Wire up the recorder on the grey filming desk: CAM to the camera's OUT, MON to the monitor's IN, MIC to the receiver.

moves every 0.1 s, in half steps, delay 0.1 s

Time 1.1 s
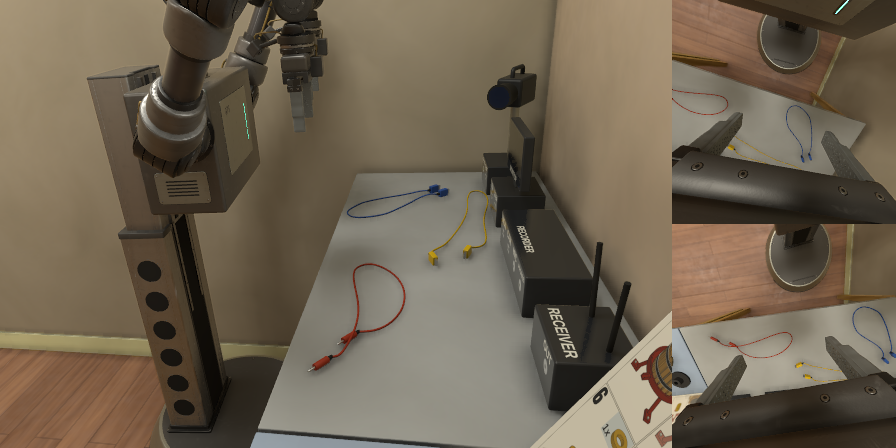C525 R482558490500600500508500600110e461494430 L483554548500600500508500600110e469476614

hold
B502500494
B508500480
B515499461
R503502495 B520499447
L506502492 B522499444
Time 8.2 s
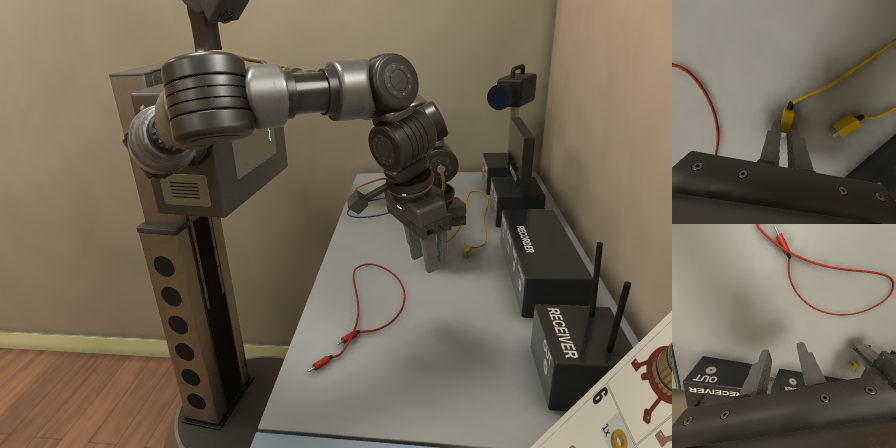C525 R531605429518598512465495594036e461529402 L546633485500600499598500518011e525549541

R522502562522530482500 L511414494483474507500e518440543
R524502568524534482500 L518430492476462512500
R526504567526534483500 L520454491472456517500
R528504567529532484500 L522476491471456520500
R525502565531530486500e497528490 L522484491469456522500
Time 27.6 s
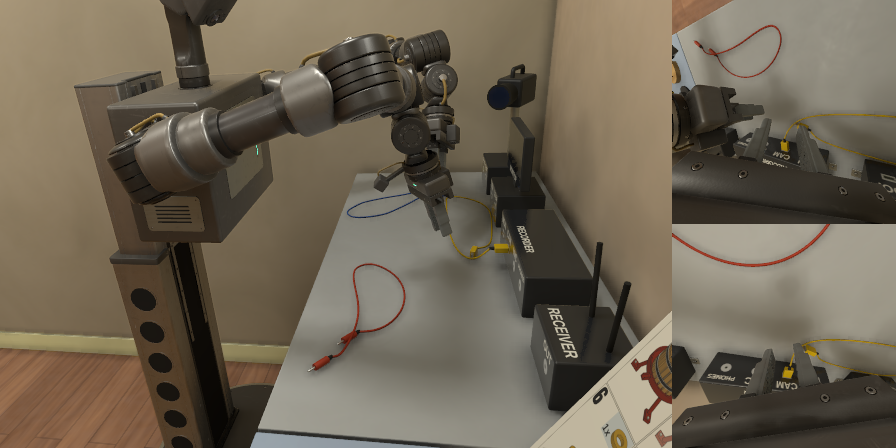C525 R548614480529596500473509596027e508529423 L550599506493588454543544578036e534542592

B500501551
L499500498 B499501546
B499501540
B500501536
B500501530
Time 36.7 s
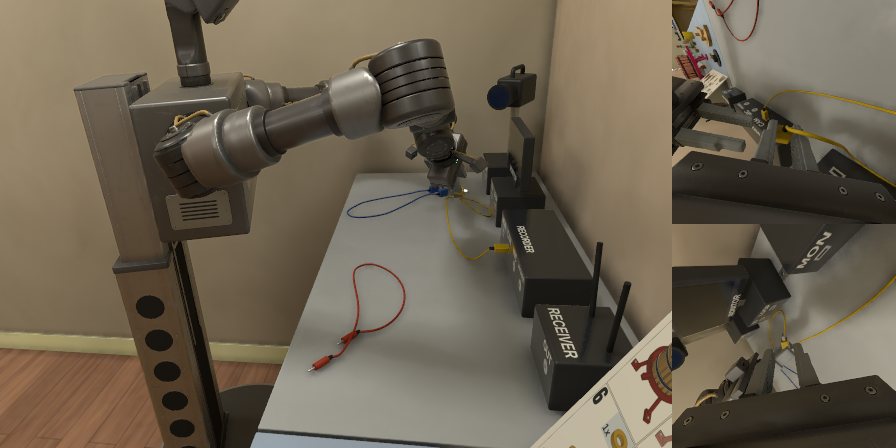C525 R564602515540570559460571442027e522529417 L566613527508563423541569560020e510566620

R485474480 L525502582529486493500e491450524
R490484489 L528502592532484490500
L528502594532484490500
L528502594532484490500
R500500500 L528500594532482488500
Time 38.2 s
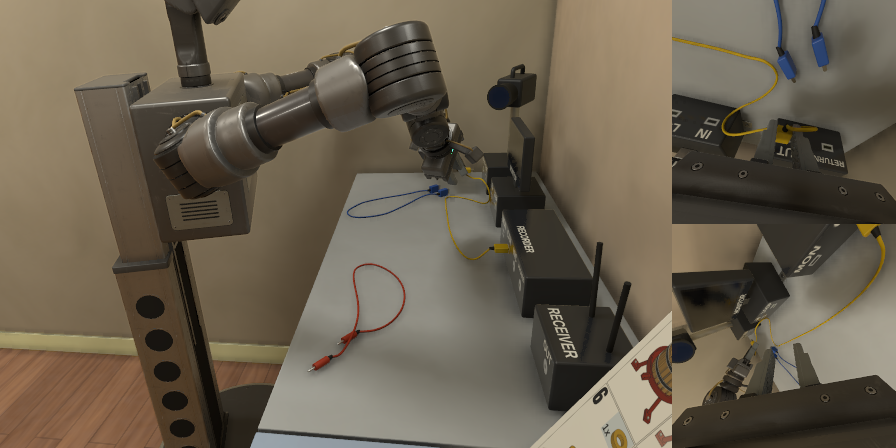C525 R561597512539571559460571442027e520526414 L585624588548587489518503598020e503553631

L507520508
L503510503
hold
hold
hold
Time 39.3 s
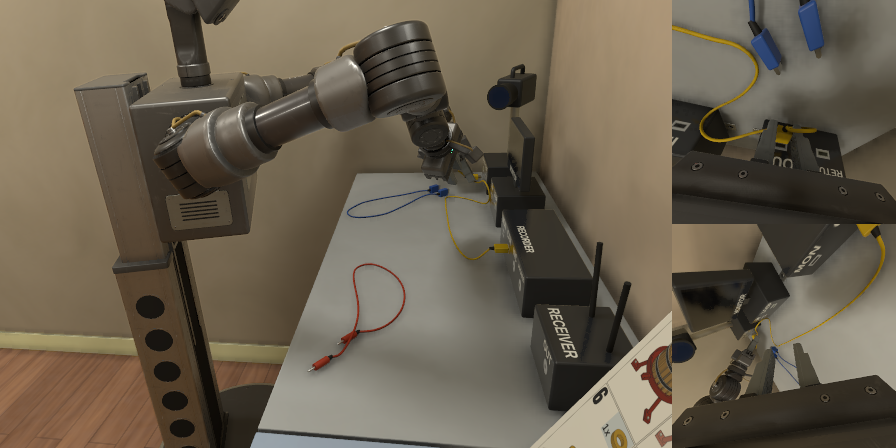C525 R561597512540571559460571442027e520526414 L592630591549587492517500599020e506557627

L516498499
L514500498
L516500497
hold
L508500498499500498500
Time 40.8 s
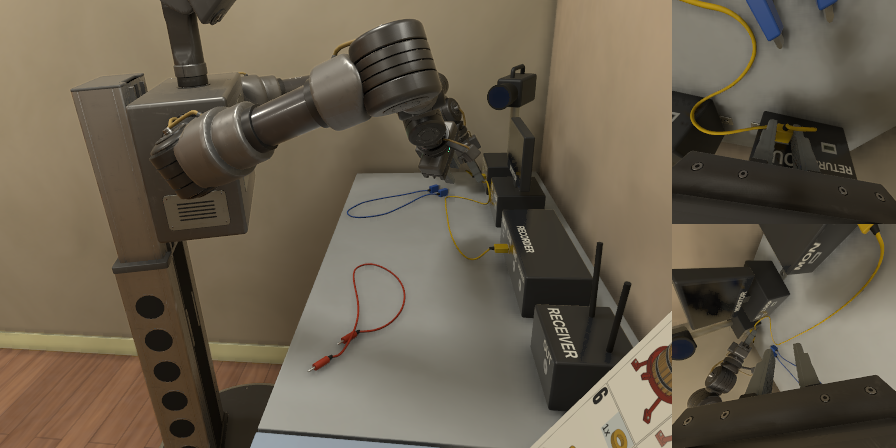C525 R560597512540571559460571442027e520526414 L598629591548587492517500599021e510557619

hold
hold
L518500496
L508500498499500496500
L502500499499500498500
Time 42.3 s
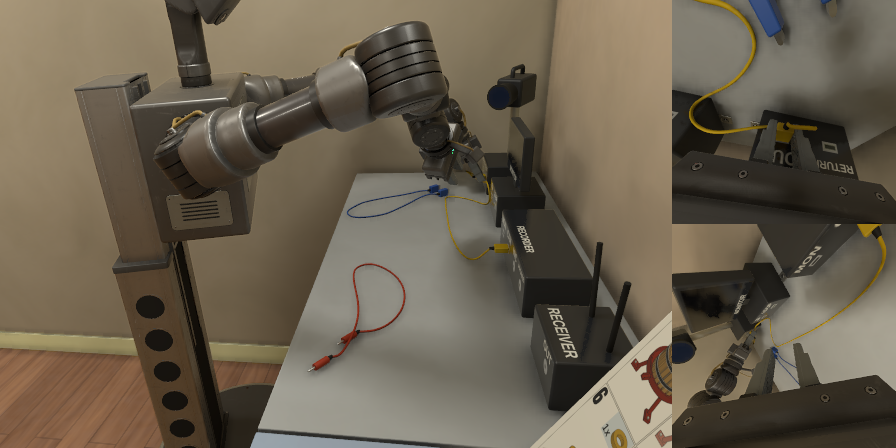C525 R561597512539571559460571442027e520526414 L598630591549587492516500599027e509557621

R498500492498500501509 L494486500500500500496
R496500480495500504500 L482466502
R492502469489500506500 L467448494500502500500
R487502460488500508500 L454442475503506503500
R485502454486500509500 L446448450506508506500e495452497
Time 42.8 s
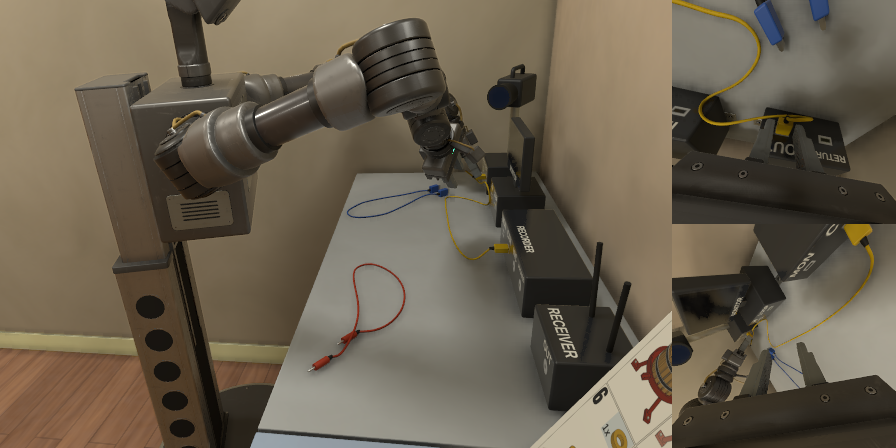C525 R561598508538574556459568439036e519525413 L594624591549587492517500599027e507554625

R488502449485500511500 L442462426509510510500
R487504447483500512500 L439476408510514511500
R487504447485500511500 L436486405510514511500
R486504450485500511500e482476491 L434494406510514511500
R486502450485500511500 L434498406510514511500e520466439
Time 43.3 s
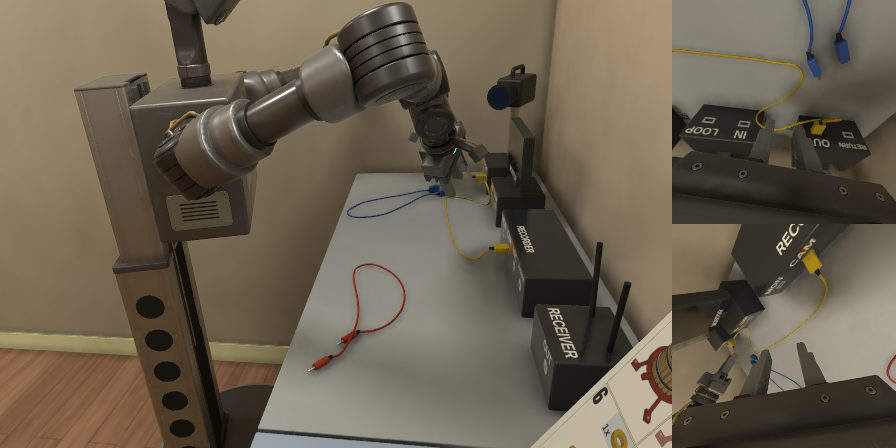C525 R557598496531583546453555431036e515520409 L580615572542591494526494596027e509544619

R488500449482500510500 L434500406508516512500e518460433
R487502447482500510500 L434500408508516512500e515454428
R486502450485500511500 L434500408508514512500e514458420
R487502454485500511500 L434500408508514512500e510456413
R488502456486500509500 L434500406509514514500e506460410
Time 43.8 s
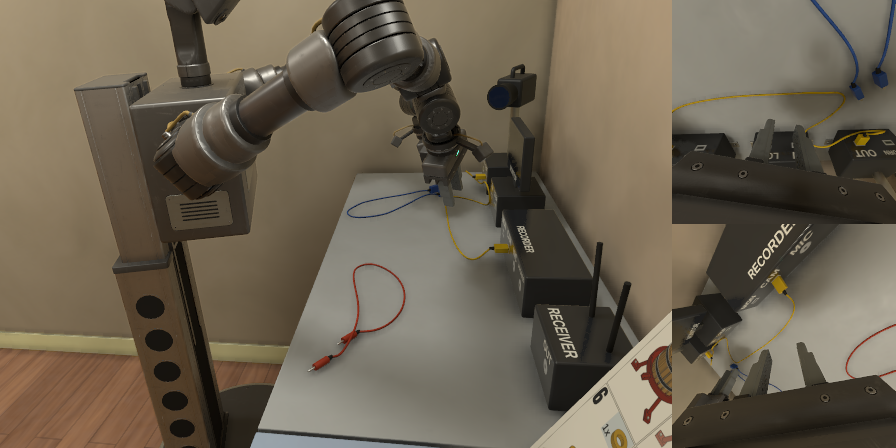C525 R553599482522592532448539424036e510514407 L561615546531595497540489591027e513532598

R489502459486500509500 L434500408509516514500e505472410
R490500463488500508500 L434500406506516513500e503480411
R492500469490500507500 L434500408506516513500e496474409
R493500473492500507500 L439498417506514511500e493474412
R493500477493500504500 L447500427505512509500e492486425
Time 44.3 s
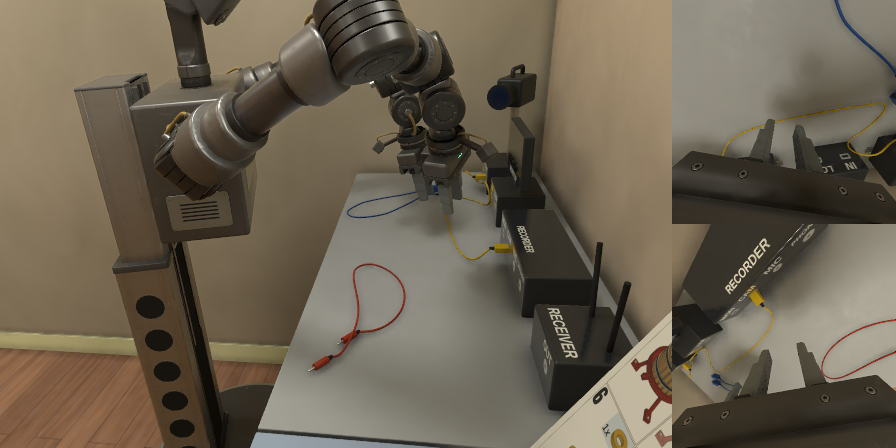C525 R551599473516596523446528421036e509512406 L546615525521598500552489584027e514527579

R494500481493500504500 L458500440504510507500
R495502485495500504500 L469500455502508508500
R499500490497500503500 L481500473
R498500494 L489500487
R499500498498500501500
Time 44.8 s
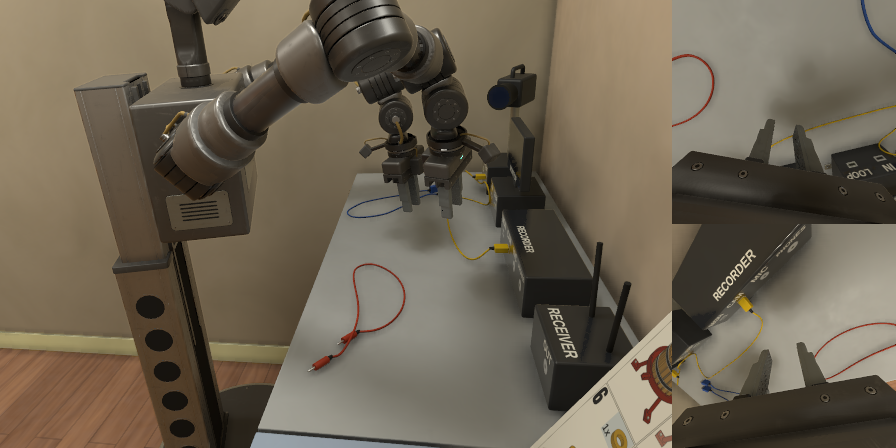C525 R550599468512598519445522419036e508511406 L536615511515599502559489580027e512525565

hold
hold
B500500501
B503500510
B508500527
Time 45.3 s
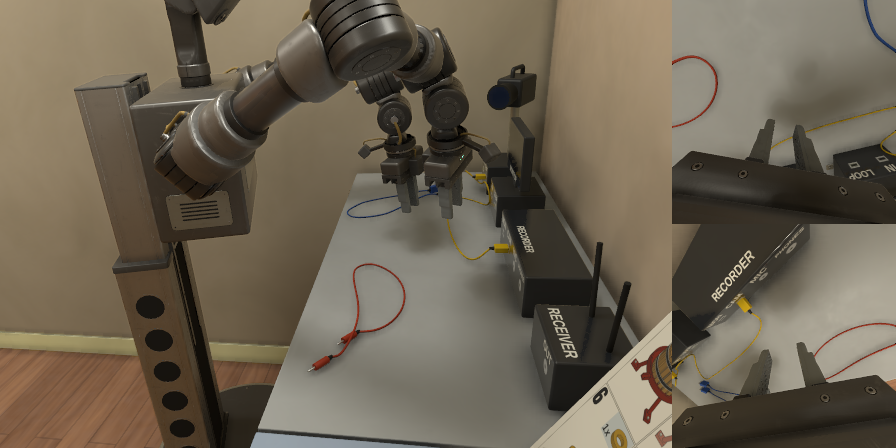C525 R550599468512598518445521419036e509511407 L536615511515599502559490580027e512525566

R504500505 L503502503 B513501544
B517501557
L502502508 B519501562
R499500504 L499500504 B519501560
B516501553
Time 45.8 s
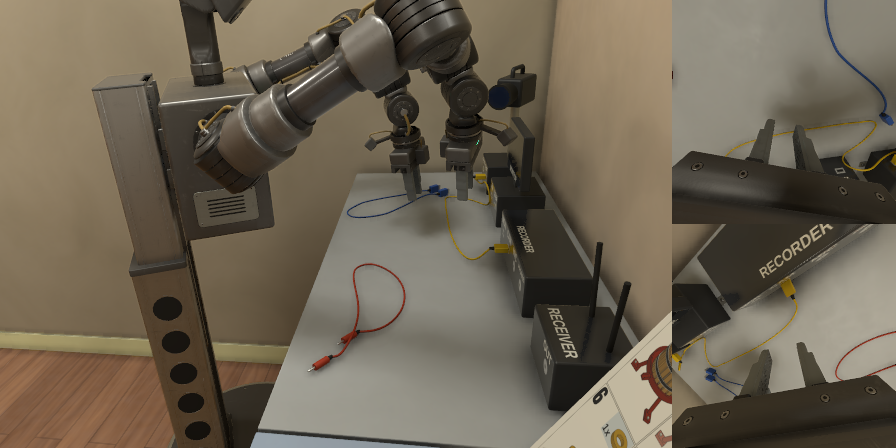C525 R564600497508598520461521410036e537511431 L542615536514599504543490590027e508525587

B512500540
B506500522
R498498494 L499498496
L500498494
hold
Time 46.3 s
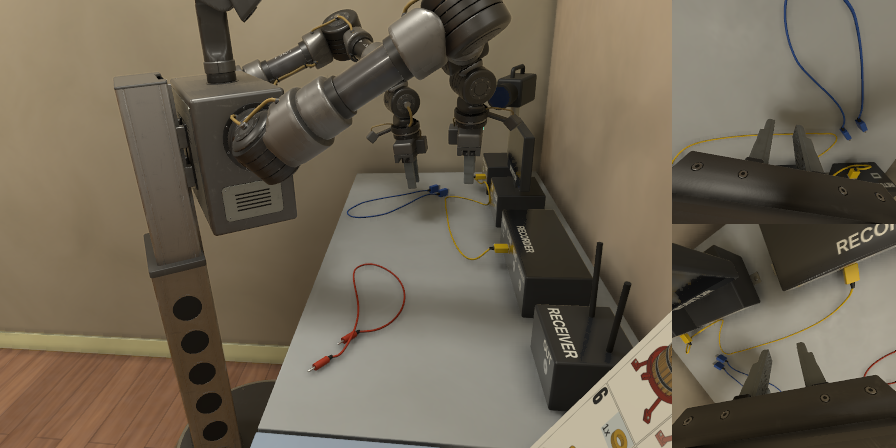C525 R569599513506598520471521407036e546511441 L543615549514599506534490594027e505525594

L500500500
hold
R501500502
hold
hold
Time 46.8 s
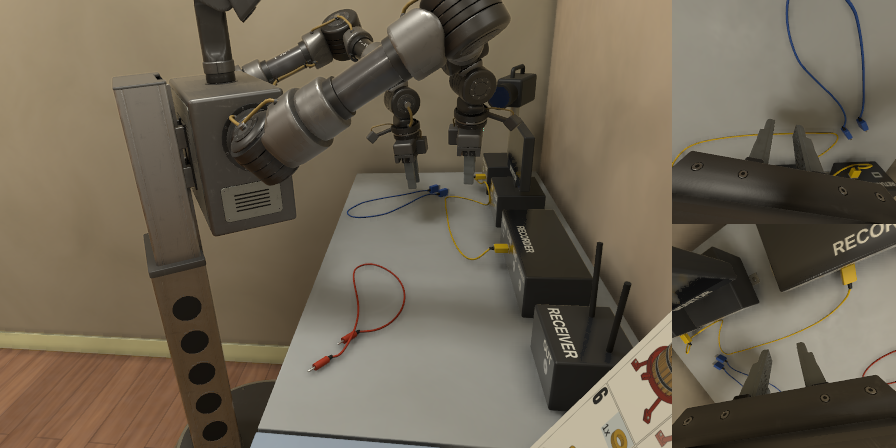C525 R569599512506598520471521407036e546511441 L544615549514599506534490593027e505525594

L508500518498490501500
L519502540496478501500
L527502557495468504500
L530502560493466504500
L531500564493464504500
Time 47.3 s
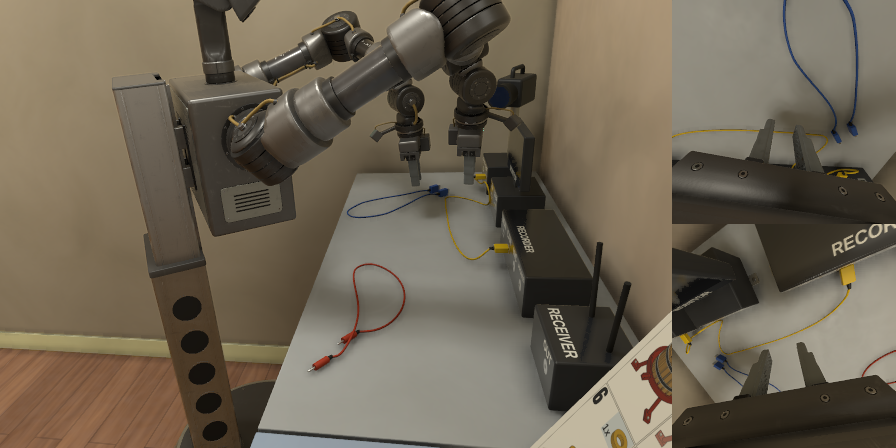C525 R569599512506598521471521407036e546511440 L547615556511599505519493598027e504527600

L531502564494464502500
L532502565495462504500
L532500565495462504500
L534502565495462504500
L532508565497464503500
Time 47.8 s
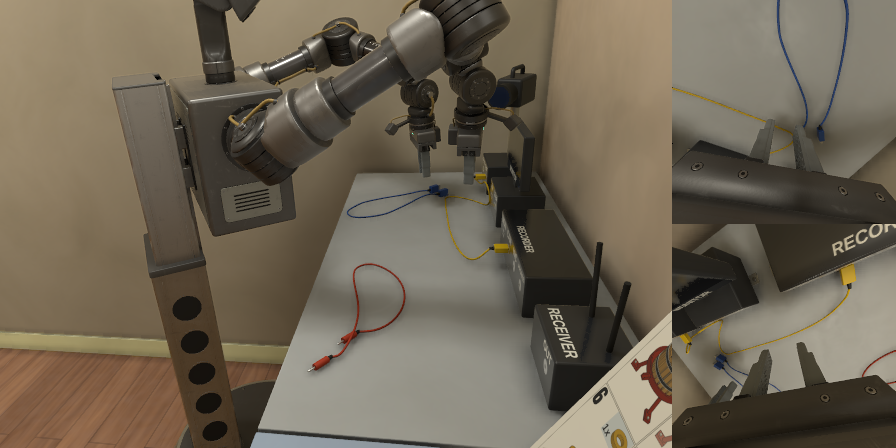C525 R569599512506598521471521407036e546511440 L554615571507600503490498599027e504531607

L532516565497464503500
L531522564497462503500e507520502
L530528560497464505500
L529530556497468505500
L524530547499472503500
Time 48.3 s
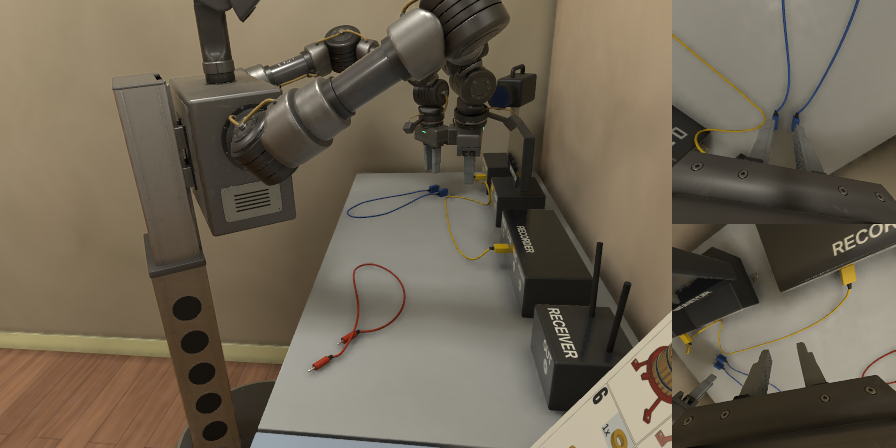C525 R569599512506598521471521407036e546511440 L562620587503600501459500591027e505536609

L519528540499478503500
L514522531500484500500
L511516520500488500500
L505508509
hold
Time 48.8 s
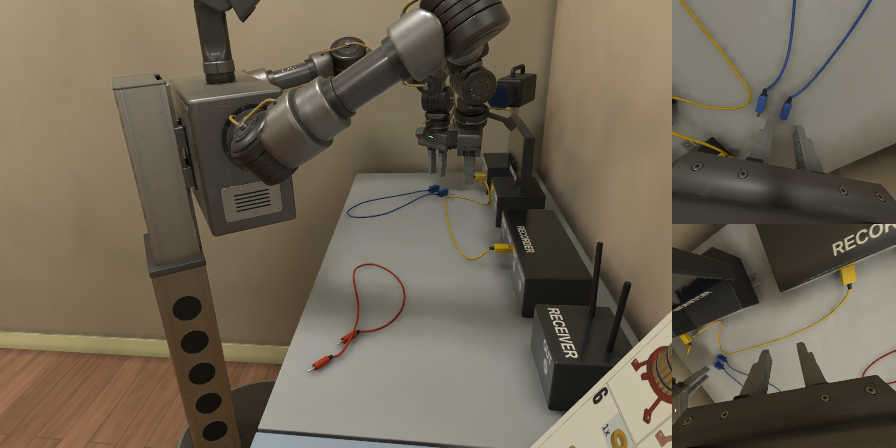C525 R569599512506598521471521407036e546511440 L567626597500600500442500581027e507544607

hold
hold
hold
L502516499500504500500
L502534499500510500500
L502544499500512500500
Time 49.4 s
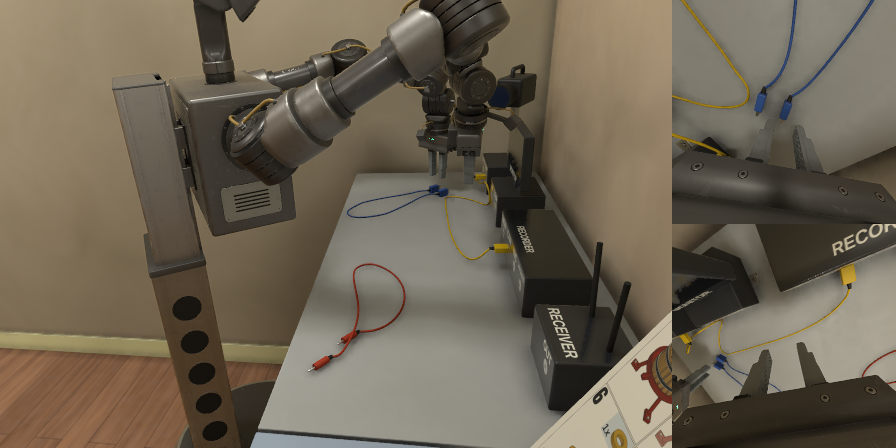C525 R569599512506598521471521407036e546511440 L567629597500600500443500582027e508544607

L502540499498512501500
L501534497498510501500
L501524497500508500473
L500512500
hold
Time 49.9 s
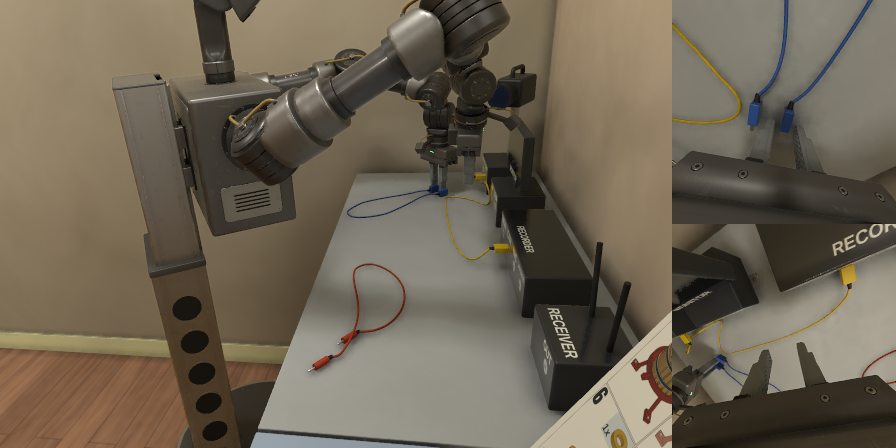C525 R569599512506598521471521407036e546511440 L568637597500600500451500587016e509551606

L500500500
hold
hold
R499500503501494497500 L500496500
R495502512503468489500 L500482500
R490506522505440475500e508518493 L500464500
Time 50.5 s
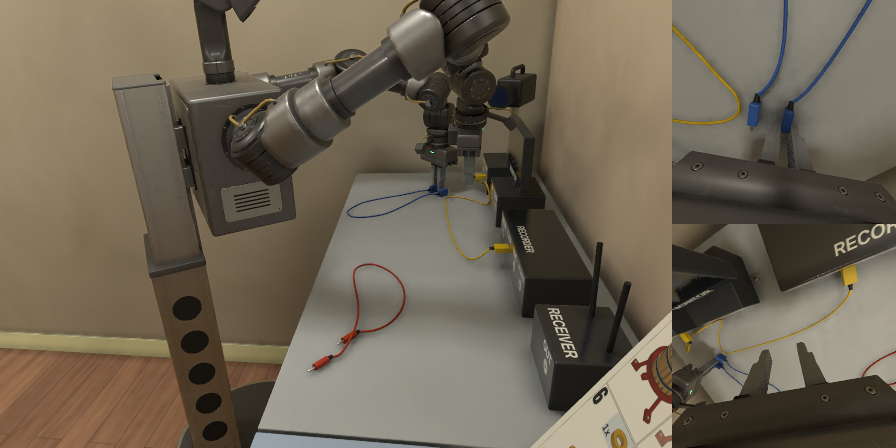C525 R569599512507597521474522406036e546511440 L568637597500600500451500587011e509551606

R486508528503418465500e509520489 L499448496498502501500
R486508530504408459500e506514492 L497440490496502501500
R486506534500404456500e503504497 L498434482492504501500
R486508534499404452500e503504501 L498436469485508499500
R486508534496406449500 L497444451476514497500
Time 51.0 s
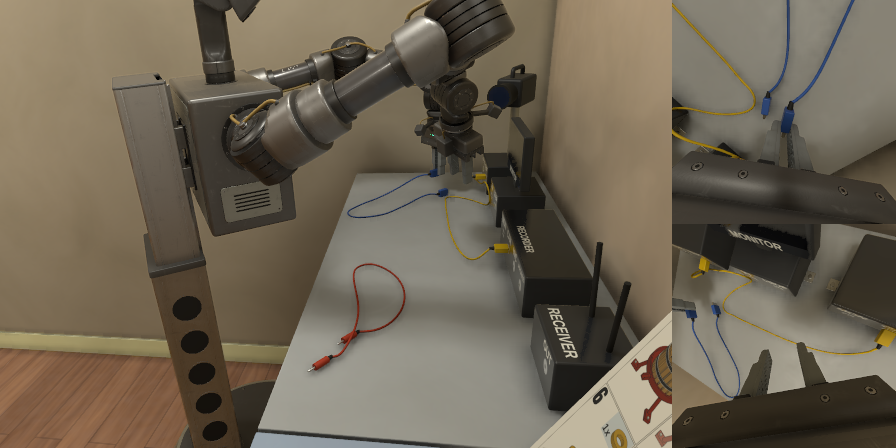C525 R566601520518593533552519417036e547514439 L568623594500600496453504588011e508543606

R486508534493410446500 L496456436472518497500
R484506535490410442500 L496472422465520497500
R486506534489412440500 L496486417462522493500
R486506534486414437500e510510518 L496494415460522492500e490520541
R486508534483416436500e509510522 L494496418461520490500
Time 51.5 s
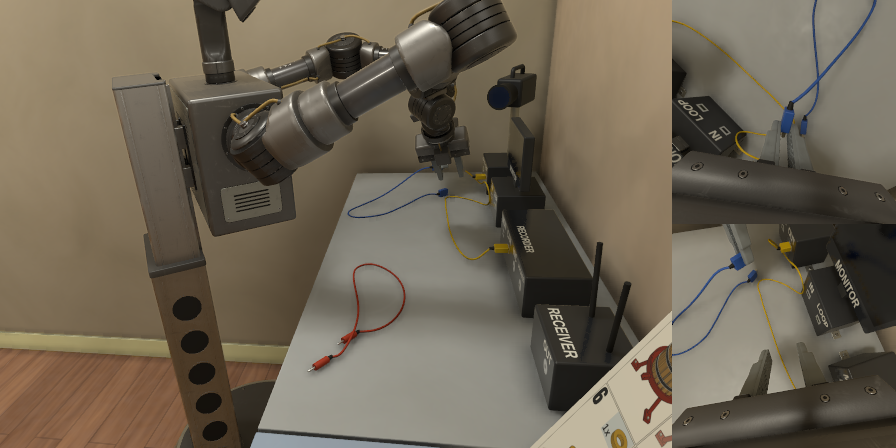C525 R562603528531583546595476480036e549516441 L567615576501595469469530590011e505540611

R484508535478418433500 L494496418461520490500
R485506532478420431500 L493498420463518489500
R485506532477424428500 L496498428467516488500
R487506532474426426500 L497498438471514488500
R486506530474436433500e515522533 L498496448475512489500
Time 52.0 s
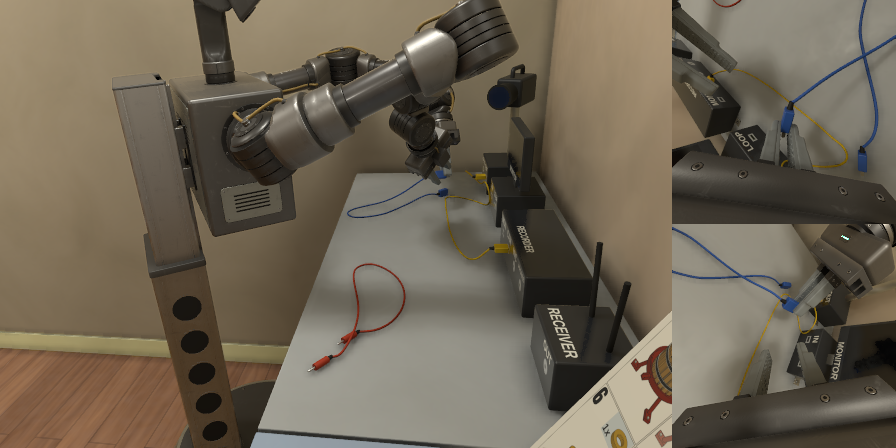C525 R558605537542570558547428552036e553522450 L566614555503579439489561579011e504550619

R487504525477448442500e513520527 L497496459479508492500
R490504520483460453500e511520522 L498498469484506495500
R492502515485468461500e509520516 L498498475488504495500
R496502508490480476500
hold
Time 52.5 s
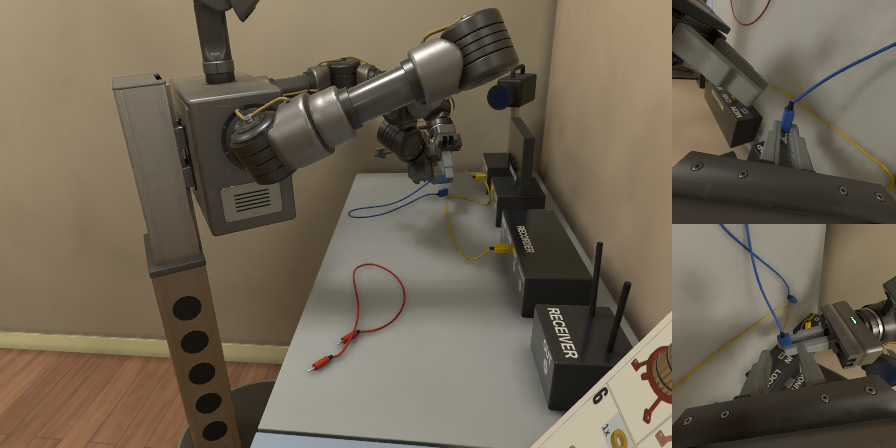C525 R556606542547561563499429570036e556526455 L566613548503571430496570571011e504556621

hold
hold
hold
R510514511
R521528525501500502500
R524532530
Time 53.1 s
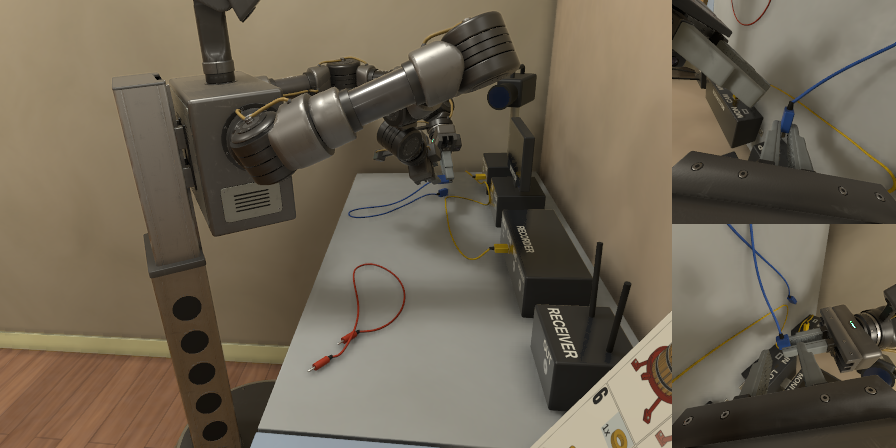C525 R557608543547561564497429571036e557531455 L565613548503571430496571571011e503556621

R523528526
R515520520
R509514516
R505506509
hold
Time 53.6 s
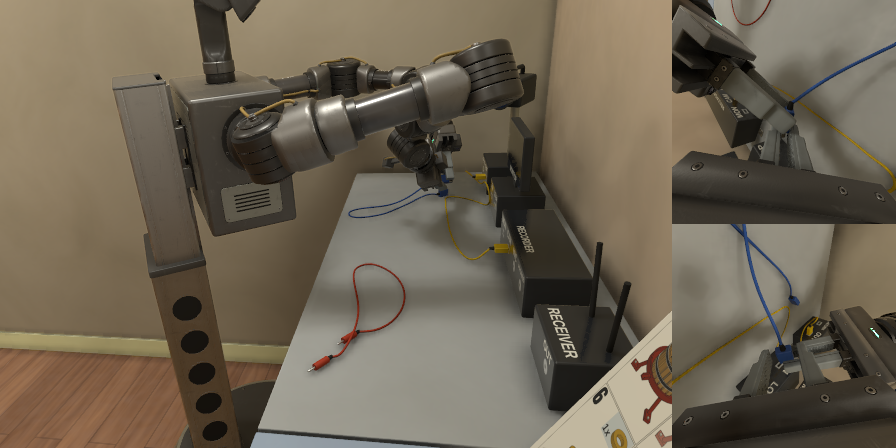C525 R561613549547561564497429570036e559537457 L566613548503571430496571571011e503556621

L499500498
R499500498500500500464
hold
R500500500
hold
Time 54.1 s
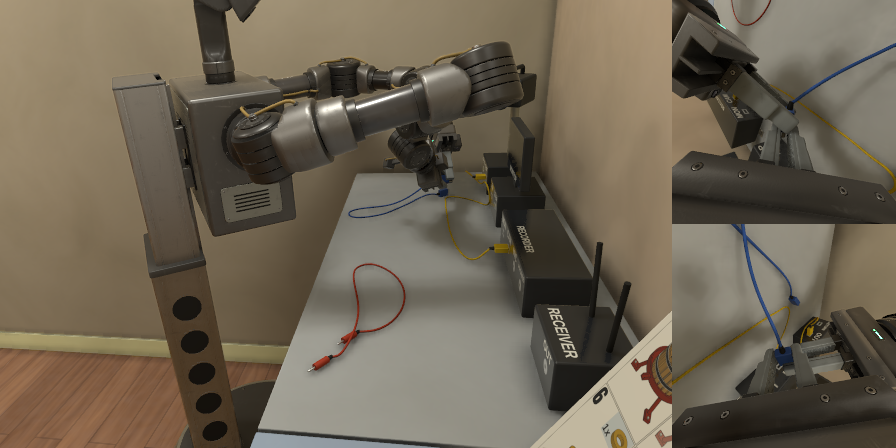C525 R561614549547561564497429570020e560538457 L566613547503571430496571571011e504556621

hold
hold
L500498500500502500516
hold
hold
hold
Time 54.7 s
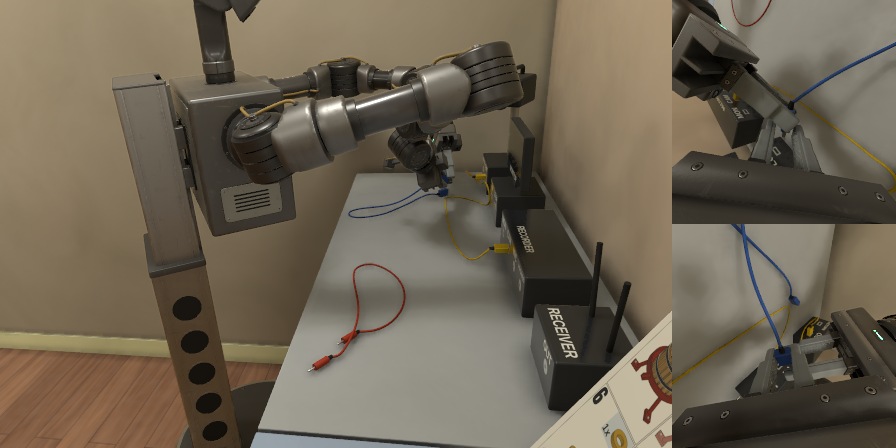C525 R561614549547561564497429571020e560538457 L566613547503571429497571571027e504556620

L497490511
L498468532
L492454559503502497500
L483456583511504494500
R503500503494502500500 L475466598519508494500
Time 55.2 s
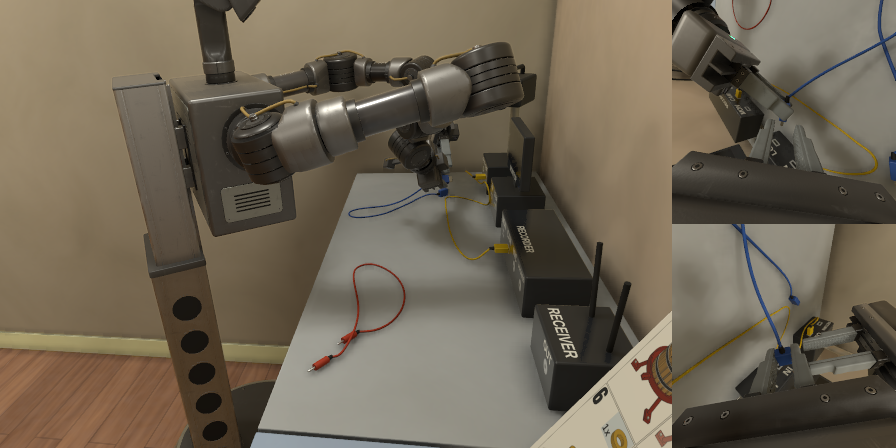C525 R562614549547561564497429570020e560538457 L565607556503572431498569572027e502552624

R513500508484504501500 L469474607523510495500e466432536
R525500513472508503500 L467482605525512494500
R532500515463510503500e471432591 L466484603527512493500
R535502516459510503500e466440597 L470484596525512494500
R536504514459510503500 L474486582522510495500
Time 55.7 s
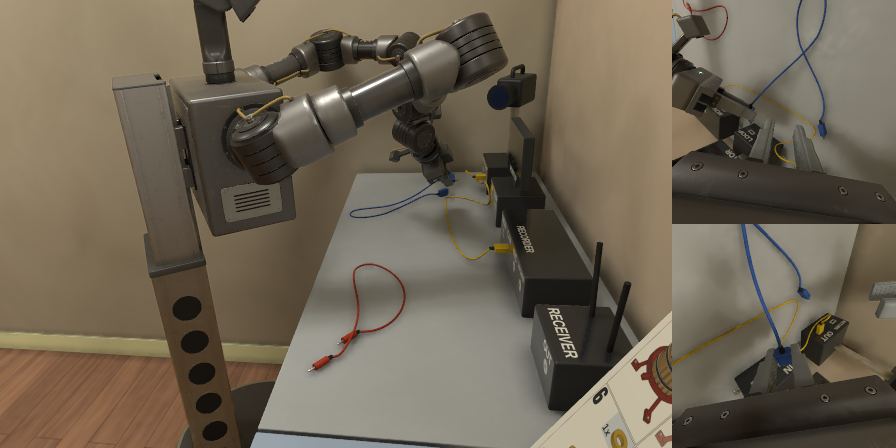C525 R567614552548574548502445583020e556528470 L557601582502585447509553585027e493537633

R535508512459512503500 L480490563518508496500
R536514514459512503500 L486492547514506498500
R534522514461510502500 L491494530508504499500
R532532513463510502500 L494498514
R529540512465510501500
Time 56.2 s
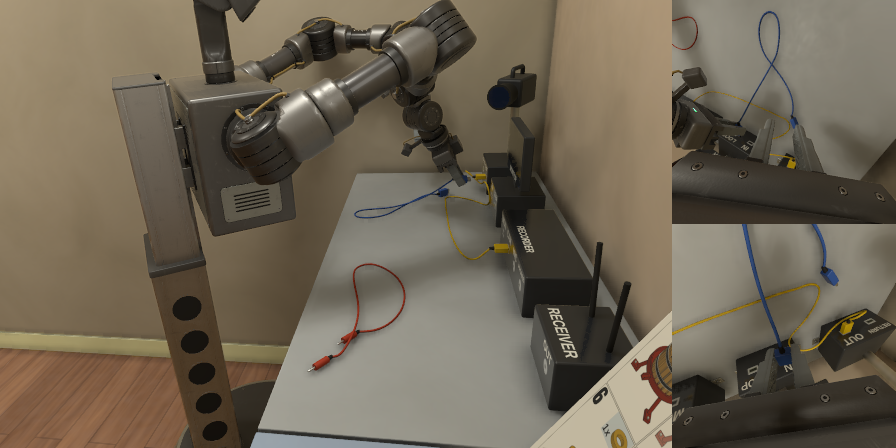C525 R576618555549586514511477597020e548523493 L553599595502590457515542589027e488529636

R525548511471508501500
R520548508477506501500
R514540504483504499500
R509524501489502499500
hold
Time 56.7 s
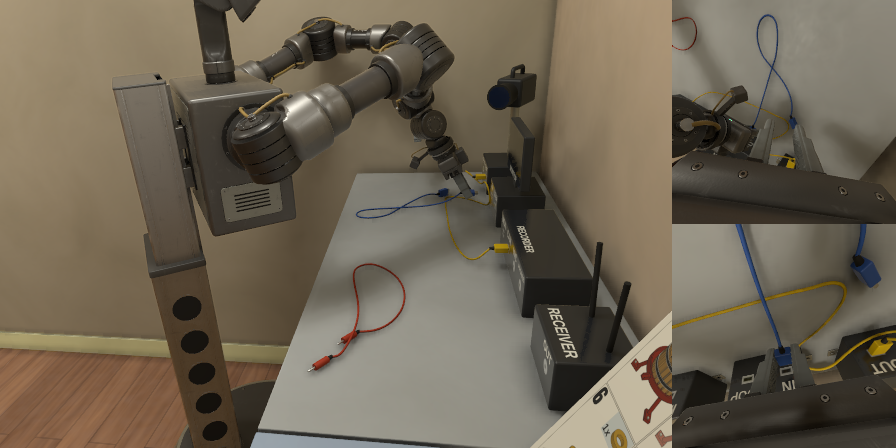C525 R581629558549587492517500599020e542534513 L553599595502590457515542589027e488529636

R500502500
hold
hold
hold
R518498490
R534498481
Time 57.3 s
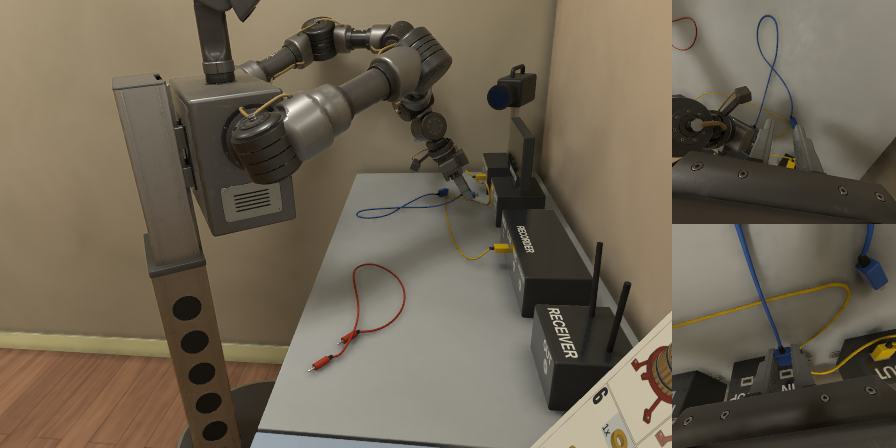C525 R582629557549587491517500599020e542535513 L553599595502590457515542589027e488529636

R538498481
R532498488502498499500
R522498495501498497500
R516500497
R514500498
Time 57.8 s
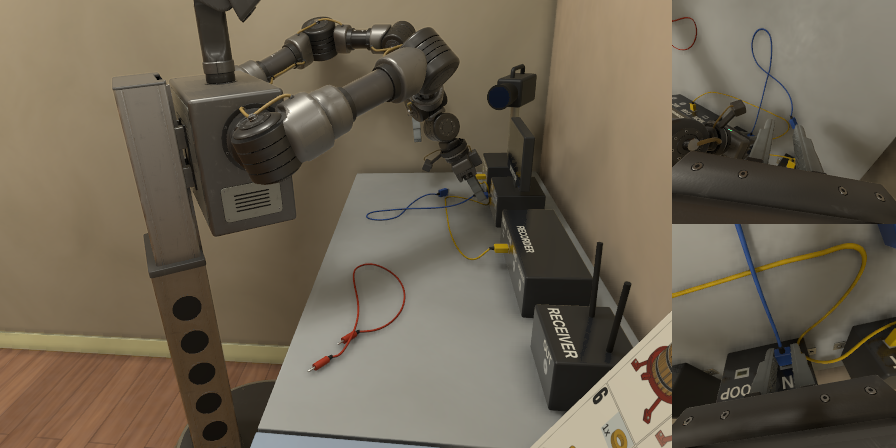C525 R589629554549587492516499599020e544535510 L553599595502590457515542589027e488529636

R516500497
R514500498
hold
hold
R518500496499500496500
R528500495
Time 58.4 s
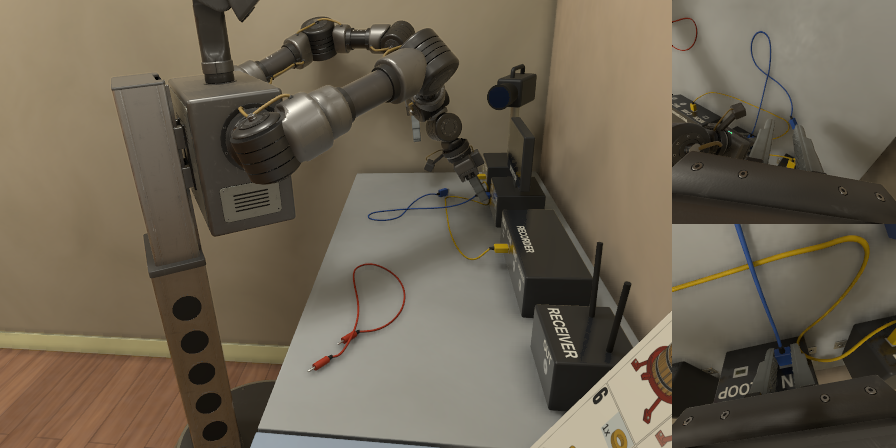C525 R590629554549587492516500599020e545536510 L552599595502590457515542589027e488529636

R534500493
R536500495501500496500
hold
R536500495
hold
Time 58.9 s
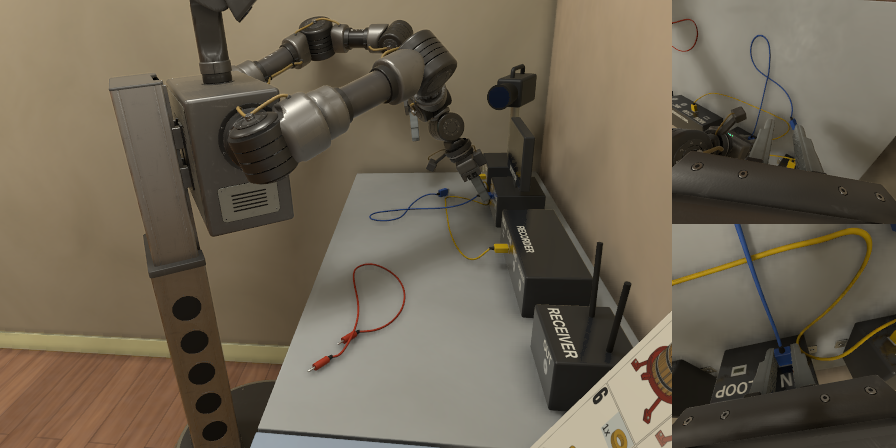C525 R591629554548587492516500599020e545537510 L551598595502590457515542589027e488529636

hold
hold
R522500497 L508504499
R510500499501500496500
R502500499
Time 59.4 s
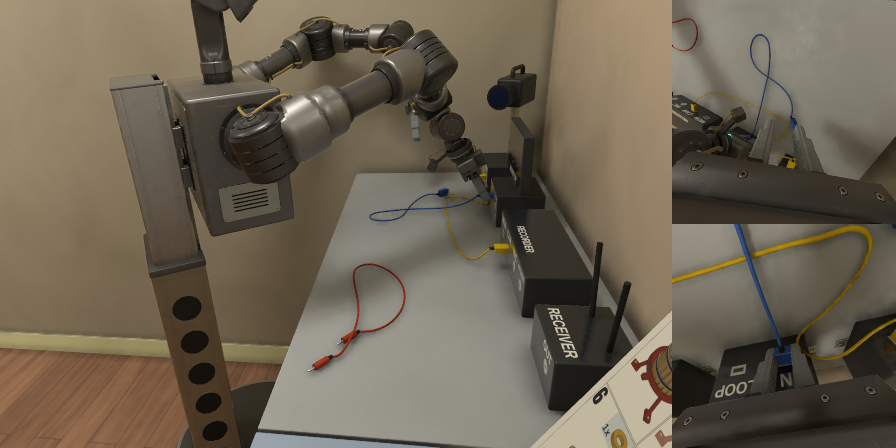C525 R592629554548587492516500599020e545536510 L552598595502590457515542589027e488529636

R498500501501500497500
R496500501
hold
hold
R496498501501500502511
hold
